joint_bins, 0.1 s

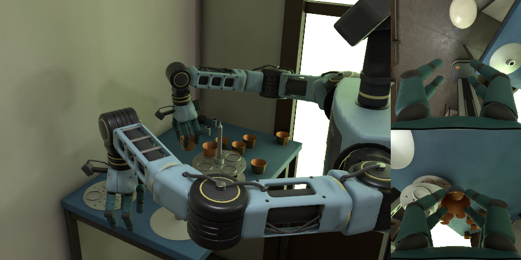R joints 69 50 -61 82 73 -108 81, 517 -336 148, -11 -9 -99, 58 -81 1, 32, tips 19 -24 131, 19 24 130, -19 24 130, -19 -24 130. L joints 93 30 -86 77 -89 96 -43, 553 149 202, 0 0 -100, 0 -100 0, 49, tips 19 33 131, 19 -32 131, -19 -32 131, -19 32 131. Torso joints 691. Base. Camera 247 927 825, 17 -88 -45, -98 -19 0

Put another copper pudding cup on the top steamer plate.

127 136 124 150 136 130 139 39 128 128 128 128 128 128 128 128 128 128 128 128 128 128 128 128 128 128 128 111 128 128 128 128 128 128 128 128 128 128 128 128 128 128 128 128
